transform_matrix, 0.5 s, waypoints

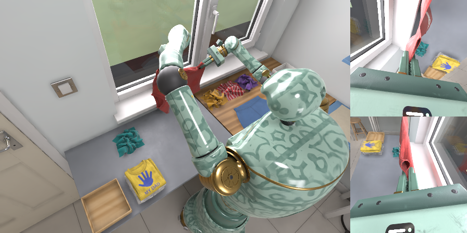R 610 -159 379, 14 88 -45, 95 0 30, 3. L 607 106 450, 29 22 -93, -95 0 -30, 3. Base. Camera -31 490 1049, 49 -37 -79, -55 -83 5
right matrix: -0.263 0.954 0.140 0.610 0.475 0.001 0.880 -0.159 0.840 0.298 -0.453 0.379; gripper: 0.003
left matrix: 0.068 -0.953 0.294 0.607 -0.975 -0.001 0.222 0.106 -0.211 -0.302 -0.930 0.450; gripper: 0.003
base: 0.000 0.000 0.000

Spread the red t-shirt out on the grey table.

right matrix: -0.236 0.965 0.113 0.554 0.453 0.006 0.891 -0.159 0.860 0.262 -0.439 0.327; gripper: 0.000
left matrix: 0.059 -0.963 0.263 0.548 -0.977 -0.002 0.212 0.107 -0.204 -0.270 -0.941 0.397; gripper: 0.001
